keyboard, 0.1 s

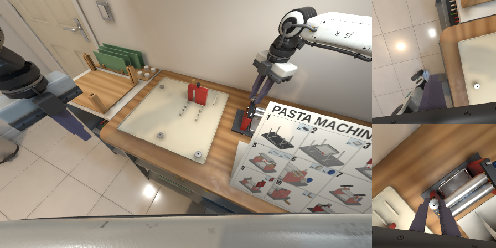R 291 369 417, 0 100 0, 34 0 -94, 25. L -296 320 203, 1 100 0, 49 0 87, 0. Base. Camera 488, 0 80 61, 100 0 0

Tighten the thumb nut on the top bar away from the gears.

R> z12
